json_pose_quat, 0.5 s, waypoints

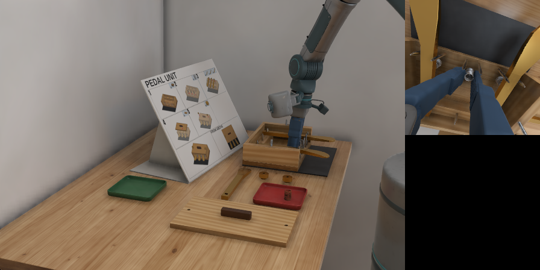R 407 454 35, -1 9 -100, -100 -6 0, 16. Base. Camera -1160 123 561, 89 35 -30, 38 -93 2
{"arm": {"position": [0.407, 0.454, 0.035], "rotation": [0.029, -0.726, 0.686, 0.032], "gripper": 0.016}, "base": [0.000, 0.000, 0.000]}

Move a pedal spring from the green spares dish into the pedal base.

{"arm": {"position": [0.408, 0.455, 0.036], "gripper": 0.028}}
